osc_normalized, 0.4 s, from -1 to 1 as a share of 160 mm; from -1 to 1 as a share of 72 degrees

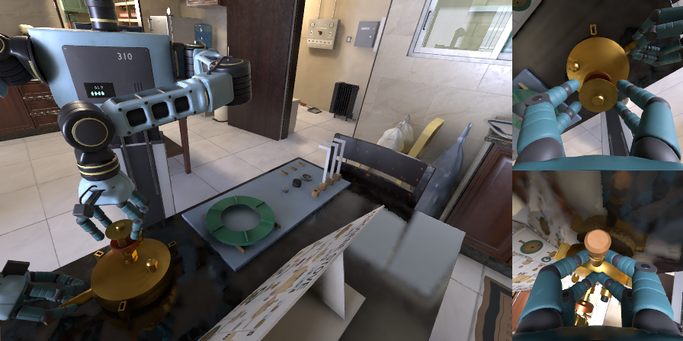R 494 -131 818, -5 78 -63, -88 -33 -34, 14, tips 19 -16 130, 19 14 130, -19 5 130, -19 -5 130. L 463 -21 941, -1 0 -100, -29 -96 0, 49, tips 18 33 131, 19 -32 131, -19 -33 131, -19 33 131. Base. Camera 892 77 1302, -78 37 -51, 40 92 5

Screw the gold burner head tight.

[0.000, 0.000, 0.000, 0.000, 0.000, 0.000, 1.00, 0.000, 0.000, 0.000, 0.000, 0.000, 0.000, 0.000, 0.000, 0.000, 0.000, 0.000, 0.000, -0.001, -0.001, -0.002, -0.002, 0.000, 0.636, 0.11, 0.000, 0.000, 0.000, 0.000, 0.000, 0.000, 0.000, 0.000, 0.000, 0.000, 0.000, 0.000, 0.000, 0.000, 0.000]
